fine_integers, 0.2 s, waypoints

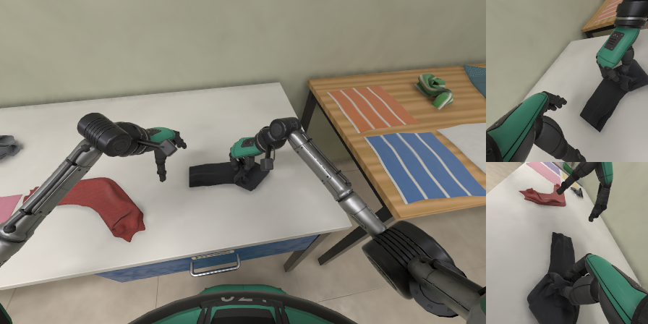R 480 2 831, -1 0 -100, 31 95 -1, 1, tips 17 39 125, 23 55 126, 3 54 126, -13 46 122, -28 49 110. L 450 195 919, 0 0 -100, -97 25 0, 96, tips 15 12 123, 21 -106 124, 4 -106 125, -12 -107 122, -28 -105 102. Base. Head 0 49. Camera 104 0 1359, 61 0 -79, 0 -100 0
48026,236,83080,-4871,-30948,64,52,1728,3916,12527,2288,5528,12642,304,5408,12608,-1261,4650,12172,-2767,4856,10953,45013,19499,91947,19192,-24868,71,9600,1505,1206,12295,2116,-10583,12418,376,-10624,12530,-1243,-10709,12170,-2774,-10463,10194,0,0,0,10,8499

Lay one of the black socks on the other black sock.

48054,218,83052,-5085,-30923,21,0,1728,5416,11827,2088,5128,12342,404,5708,12408,-1361,5750,12272,-2967,6056,11053,45086,19418,91903,19184,-24834,6,9600,1509,1173,12335,2091,-10609,12429,361,-10627,12570,-1235,-10720,12127,-2773,-10466,10191,-2,-44,1,72,8476
